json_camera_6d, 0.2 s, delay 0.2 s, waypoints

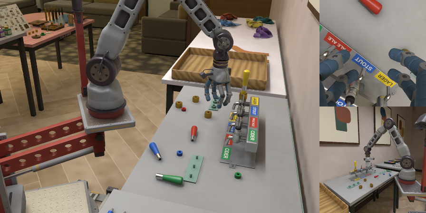R 238 -26 1324, -1 90 44, -44 -40 80, 59, tips 18 -42 147, 18 33 147, -18 33 147, -18 -32 147. Base. Camera 700, 2 -89 -45
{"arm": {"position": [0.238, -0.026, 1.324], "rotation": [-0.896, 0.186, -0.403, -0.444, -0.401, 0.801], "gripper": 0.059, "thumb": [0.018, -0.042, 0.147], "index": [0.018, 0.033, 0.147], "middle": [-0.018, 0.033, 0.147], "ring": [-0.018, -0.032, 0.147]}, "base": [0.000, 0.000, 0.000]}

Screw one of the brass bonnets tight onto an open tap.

{"arm": {"position": [0.227, -0.013, 1.409], "rotation": [-0.729, 0.299, -0.616, -0.685, -0.332, 0.649], "gripper": 0.045, "thumb": [0.018, -0.036, 0.147], "index": [0.018, 0.027, 0.147], "middle": [-0.018, 0.029, 0.147], "ring": [-0.018, -0.029, 0.147]}, "base": [0.000, 0.000, 0.000]}
